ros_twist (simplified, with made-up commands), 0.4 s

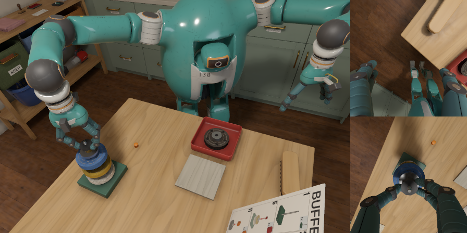R 450 -496 186, 0 1 -100, 8 100 1, 26, tips 0 -22 145, 12 21 147, -12 22 146. L 445 199 151, 0 0 -100, 0 -100 0, 126, tips 0 75 145, 12 -74 147, -12 -74 147. Base. Camera 919 -295 690, -70 10 -71, 21 97 -8

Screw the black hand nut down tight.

right_twist: {linear: {x: -0.002, y: 0.002, z: 0.000}, angular: {x: 0.00, y: 0.01, z: -2.23}}
right_gripper: {position: 0.012}
right_thumb: {thumb_x: 0.000, thumb_y: 0.000, thumb_z: 0.000}
right_index: {index_x: 0.000, index_y: 0.000, index_z: 0.000}
right_middle: {middle_x: 0.000, middle_y: 0.000, middle_z: 0.000}
left_twist: {linear: {x: 0.000, y: 0.000, z: 0.000}, angular: {x: 0.00, y: 0.00, z: 0.00}}
left_gripper: {position: 0.126}
left_thumb: {thumb_x: 0.000, thumb_y: 0.000, thumb_z: 0.000}
left_index: {index_x: 0.000, index_y: 0.000, index_z: 0.000}
left_middle: {middle_x: 0.000, middle_y: 0.000, middle_z: 0.000}
cmd_vel: {linear: {x: 0.000, y: 0.000}, angular: {z: 0.000}}
